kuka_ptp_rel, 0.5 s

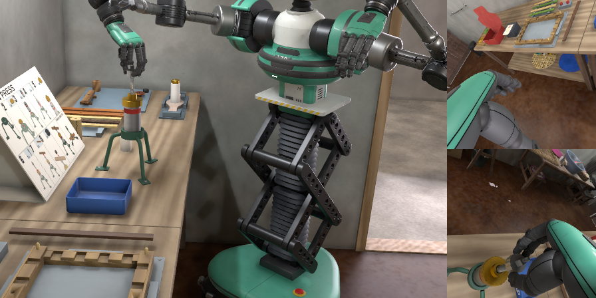R joints 104 29 -84 43 124 -93 -73, 603 -183 1109, 0 0 -100, -4 100 0, 24, tips 14 23 124, 24 64 125, 7 61 125, -10 40 63, -21 39 57. L joints 41 80 6 114 83 -98 22, 418 398 1198, 0 0 -100, -100 0 0, 96, tips 15 12 123, 21 -106 124, 4 -106 125, -13 -107 122, -28 -104 102. Torso joints 272. Base. Camera 1637 1010 1472, -73 -59 -35, -65 76 5

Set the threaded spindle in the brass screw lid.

R: PTP_REL {A1 6.79, A2 17.53, A3 -9.60, A4 35.59, A5 -18.90, A6 28.88, A7 61.85}
R: GRIP(8.3)
R: SET_thumb({thumb_x 1.7, thumb_y 6.0, thumb_z -1.6})
R: SET_index({index_x -0.7, index_y -3.0, index_z -0.7})
R: SET_middle({middle_x -0.6, middle_y -2.6, middle_z -0.9})
R: SET_ring({ring_x 0.1, ring_y 0.3, ring_z -4.1})
R: SET_little({little_x -0.4, little_y 1.2, little_z -2.4})
L: PTP_REL {A1 -0.13, A2 0.10, A3 0.25, A4 -0.19, A5 0.14, A6 0.01, A7 -0.17}
SET_torso({t1 -1.0})
